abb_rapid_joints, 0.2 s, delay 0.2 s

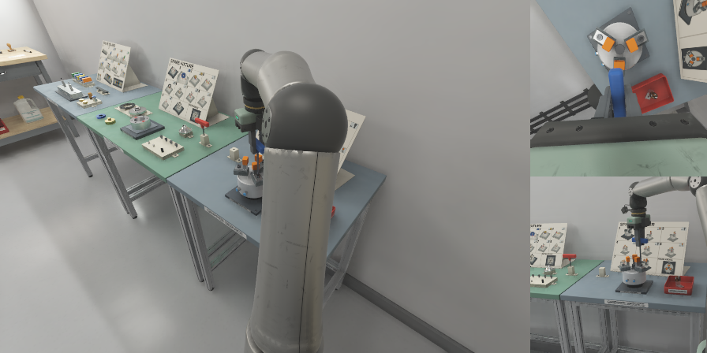R joints 65 22 27 79 -10 81 -15, 411 -379 226, 0 0 -100, -38 -92 0, 17. Torso joints 432. Camera -11 84 606, 51 -60 -61, -76 -65 0
MoveAbsJ [65.2,22.4,27.4,79.2,-10.1,80.8,-15.5], vmax, fine, tool0;
g_MoveTo 17.2;
Set_torso [431.5];

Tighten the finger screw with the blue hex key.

MoveAbsJ [71.9,24.3,37.6,79.0,-14.5,81.8,-63.3], vmax, fine, tool0;
g_MoveTo 7.9;
